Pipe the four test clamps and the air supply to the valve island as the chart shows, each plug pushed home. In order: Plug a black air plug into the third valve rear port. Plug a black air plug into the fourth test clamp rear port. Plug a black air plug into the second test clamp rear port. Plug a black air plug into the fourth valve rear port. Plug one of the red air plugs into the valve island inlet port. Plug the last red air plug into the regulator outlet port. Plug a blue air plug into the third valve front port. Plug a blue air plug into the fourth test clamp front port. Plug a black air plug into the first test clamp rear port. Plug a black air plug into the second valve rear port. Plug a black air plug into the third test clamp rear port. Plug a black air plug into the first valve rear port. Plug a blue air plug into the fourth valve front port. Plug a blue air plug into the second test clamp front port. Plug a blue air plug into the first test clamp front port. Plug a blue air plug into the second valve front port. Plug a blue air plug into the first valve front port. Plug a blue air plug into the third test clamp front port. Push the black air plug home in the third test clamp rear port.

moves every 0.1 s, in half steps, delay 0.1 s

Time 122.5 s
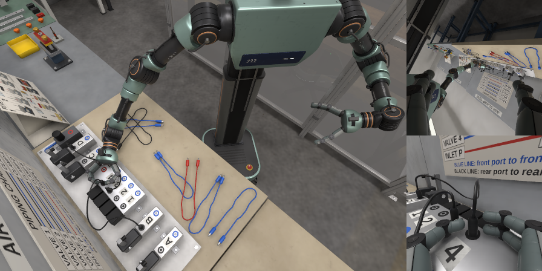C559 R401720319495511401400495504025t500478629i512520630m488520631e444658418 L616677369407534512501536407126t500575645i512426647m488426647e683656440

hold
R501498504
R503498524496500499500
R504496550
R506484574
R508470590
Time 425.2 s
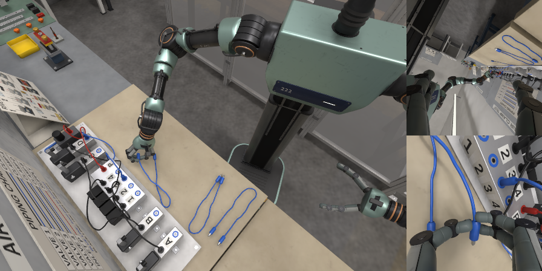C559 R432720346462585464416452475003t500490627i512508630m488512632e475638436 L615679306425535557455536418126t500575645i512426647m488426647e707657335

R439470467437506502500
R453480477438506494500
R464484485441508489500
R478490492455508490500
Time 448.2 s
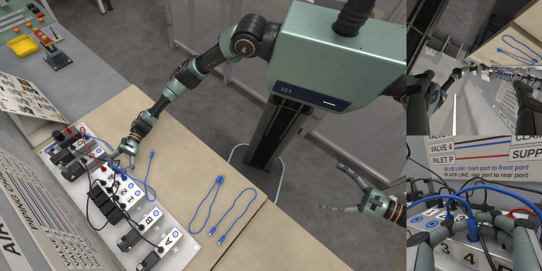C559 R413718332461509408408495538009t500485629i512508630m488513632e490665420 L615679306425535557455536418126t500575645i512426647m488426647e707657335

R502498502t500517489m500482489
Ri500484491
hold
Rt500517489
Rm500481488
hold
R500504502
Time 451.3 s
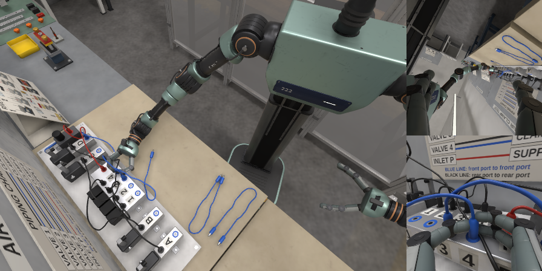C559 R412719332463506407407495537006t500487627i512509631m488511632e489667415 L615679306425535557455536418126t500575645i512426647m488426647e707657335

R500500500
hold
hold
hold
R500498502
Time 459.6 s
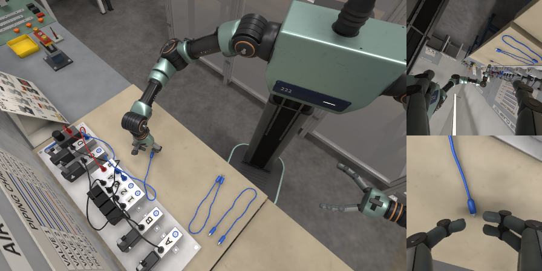C559 R444726362503600505404501527024t500479630i512520630m488520630e477647428 L615679306425535557455536418126t500575645i512426647m488426647e707657335

hold
hold
R500502502
R501514494
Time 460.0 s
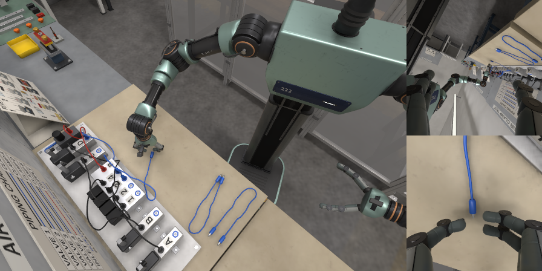C559 R445726362498600507401497513024t500479630i512520630m488520630e478649428 L615679306425535557455536418126t500575645i512426647m488426647e707657335

R500528488
R501536485
R502536489500500500500
R501532496
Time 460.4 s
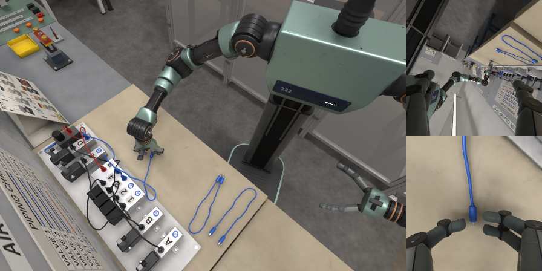C559 R444732360498600507401497514024t500479630i512520630m488520630e482656425 L615679306425535556455536418126t500575645i512426647m488426647e707657335

R500526500500500500500
R500520502
R500514502
R502508502
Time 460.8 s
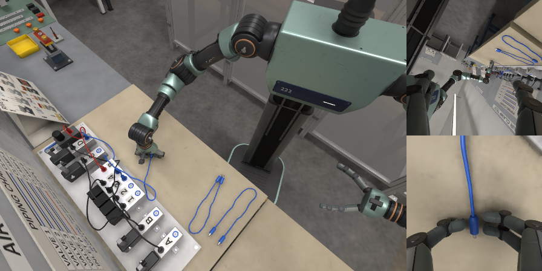C559 R444738360499600508401498514024t500479630i512520630m488520630e485660421 L615679306425535556455536418126t500575645i512426647m488426647e707657335

Ri500500501
hold
R500504502t500503501i500497501m500496500
Rt500504501i500496501m500495500
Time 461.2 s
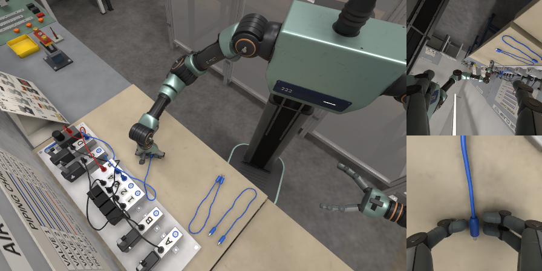C559 R445738360499600507401498514023t500480629i512520630m488520630e485661421 L615679306425534557455536418126t500575645i512426647m488426647e707657335

Ri500496501m500495500
Rt500503501i500496501m500495500
Rt500502501i500496501m500495500
Rt500502501i500496501m500495500
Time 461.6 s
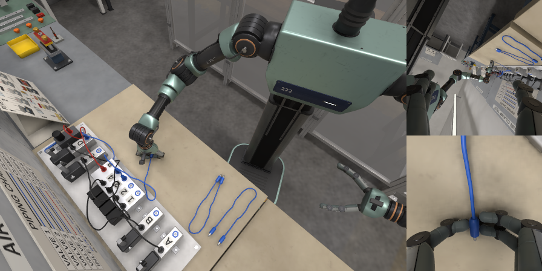C559 R445738359499600507401498514013t500484629i512515630m488514631e485661421 L615679306425534557455536418126t500575645i512426647m488426647e707657335

Rt500503501i500496501m500499500
Rt500498501i500496501m500501500
Rt500499500i500501500m500499499
Rt500506497i500496498m500492497
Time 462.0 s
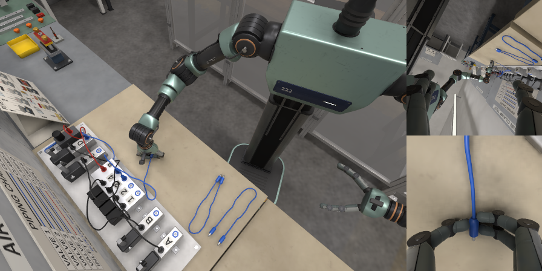C559 R445738359499600507401498514010t500485629i512511630m488513631e485661421 L615679306425534557455536418126t500575645i512426647m488426647e707657335

Rt500513492i500491495m500487493
Rt500518489i500487493m500485491
Ri500486493m500485491
hold
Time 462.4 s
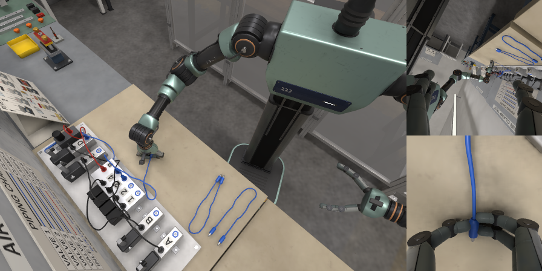C559 R444739359499600507401498514006t500487627i512510628m488511630e485661421 L615679306425535557455536418126t500575645i512426647m488426647e707657335

Rm500484491
Rt500516490
hold
R502500502
R502486500497504496500
R502470498495510493500
R500464492487520488500t500515490i500487493m500485491
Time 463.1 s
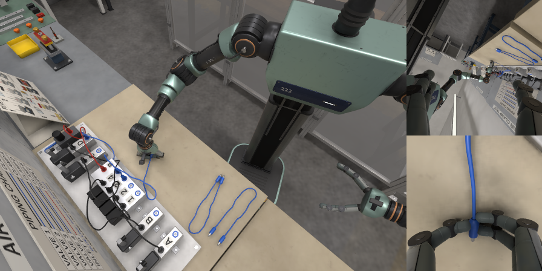C559 R445738359499600507401498515006t500487628i512510629m488511630e485660422 L615679306425535557455536418126t500575645i512426647m488426647e707657335

R502464487484530483500t500512493i500489495m500488493
R503466485482538479500t500512494i500490496m500488494
R503464483481542475500i500490495
R503464483482548471500t500512493
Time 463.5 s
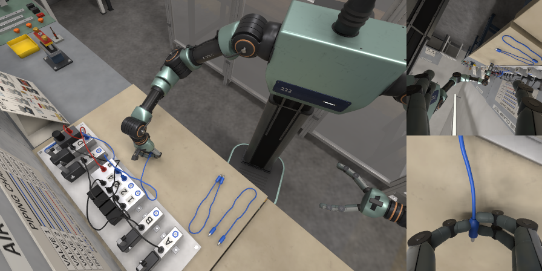C559 R445731356511599495407512534006t500487628i512510630m488511630e479653425 L615679306425535557455536418126t500575645i512426647m488426647e707657335

R503464483481552467500t500513492i500488494m500487493
R505466483483552467500t500513493i500489494
R504466481485554464500
R506468480487554464500
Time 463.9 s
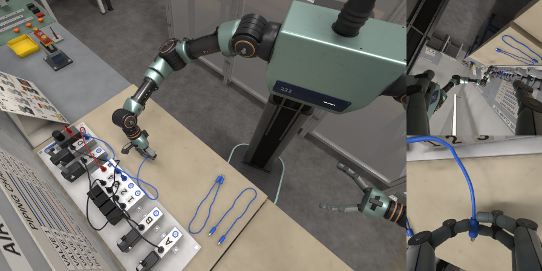C559 R446724352527593476430536561006t500487628i512510630m488511631e475645427 L615679306425535557455536418126t500575645i512426647m488426647e707657335

R505472483489552463500
R505472483489550463500
R507472482490550461500
R507474482490550459500
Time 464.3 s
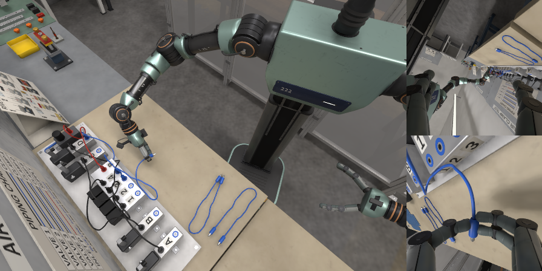C559 R447717347538581456469556577006t500487629i512510630m488511631e473641429 L615679306425535557455536418126t500575645i512426647m488426647e707657335

R507476482492550457500
R507478484492548457500
R507478482491546455500
R509480484491544455500
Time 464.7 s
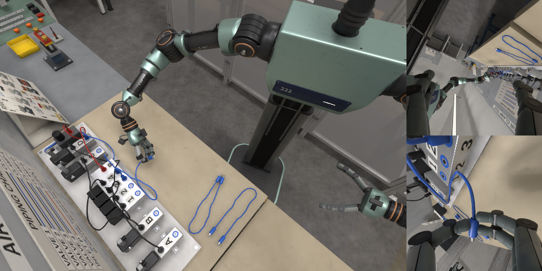C559 R448712343541566437517562576006t500487629i512510630m488511631e473639432 L615679306425535557455536418126t500575645i512426647m488426647e707657335

R509480482493544453500
R509480482493544453500
R509482482490542451500
R509484484490538451500
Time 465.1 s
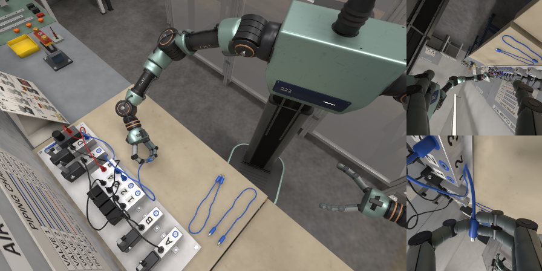C559 R449708338538548421559553561006t500487629i512510630m488511631e475639434 L615679306425535557455536418126t500575645i512426647m488426647e707657335

R509486484490538449500
R509486484488538447500
R509488484486536448500
R509488484486534448500
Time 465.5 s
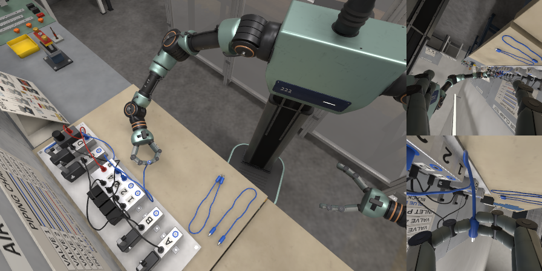C559 R451705334528530409589528537006t500487629i512510630m488511631e478643437 L615679306425535557455536418126t500575645i512426647m488426647e707657335

R509490484486532448500
R509490484483532446500
R509492484481530447500
R509492484481528447500
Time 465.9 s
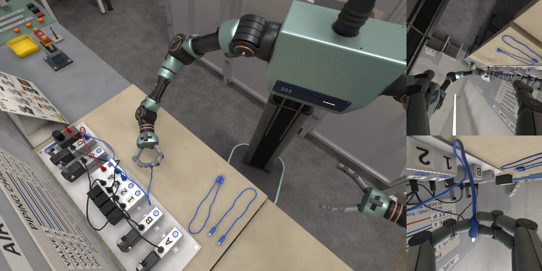C559 R452702330513511402599493512006t500487629i512510630m488511631e484650439 L615679306425535557455536418126t500575645i512426647m488426647e707657335

R509492484479528445500
R509494484479526445500
R509494482477524445500
R509494482477522445500
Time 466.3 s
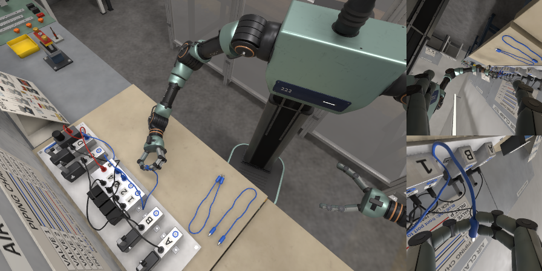C559 R453701327494496400589455497006t500487629i512510630m488511631e493658439 L615679306425535557455536418126t500575645i512426647m488426647e707657335

R509494482475522444500
R509496482475520444500
R511496482473518444500
R508496480473516446500
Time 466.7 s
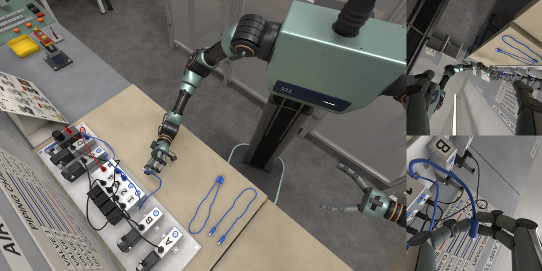C559 R454700323474485405563422496006t500487629i512510630m488511631e502666437 L615679306425535557455536418126t500575645i512426647m488426647e707657335

R508496478473516444500
R508498478472514442500
R508500478470512443500
R508500478471510445500
